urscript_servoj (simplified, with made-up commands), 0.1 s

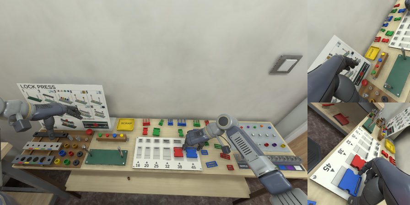R joints 55 44 -76 78 78 -81 -77, 447 -175 825, 0 0 -100, -3 100 0, 38, tips 15 10 124, 15 83 126, 6 43 70, -10 40 61, -22 39 55. L joints 79 50 -45 107 71 -102 -25, 408 366 1044, 0 0 -100, -87 50 0, 96, tips 15 12 123, 21 -106 124, 4 -106 125, -13 -107 122, -28 -104 102. Torso joints 616. Base. Camera 115 4 1481, 71 3 -70, 5 -100 0
right: servoj([0.9639, 0.7601, -1.3341, 1.3631, 1.3603, -1.4176, -1.3517])
right: rq_move(154)
right: set_thumb([0.015, 0.010, 0.124])
right: set_index([0.015, 0.083, 0.126])
right: set_middle([0.006, 0.043, 0.070])
right: set_ring([-0.010, 0.040, 0.061])
right: set_little([-0.022, 0.039, 0.055])
left: servoj([1.3721, 0.8706, -0.7874, 1.8618, 1.2391, -1.7846, -0.4431])
left: rq_move(0)
left: set_thumb([0.015, 0.012, 0.123])
left: set_index([0.021, -0.106, 0.124])
left: set_middle([0.004, -0.106, 0.125])
left: set_ring([-0.013, -0.107, 0.122])
left: set_little([-0.028, -0.104, 0.102])
set_torso([0.616])
set_base([0.000, 0.000, 0.0000])

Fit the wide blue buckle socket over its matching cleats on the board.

right: rq_move(152)
right: set_middle([0.006, 0.043, 0.074])
right: set_ring([-0.010, 0.040, 0.062])
right: set_little([-0.021, 0.039, 0.057])
set_base([0.000, 0.000, -0.0002])
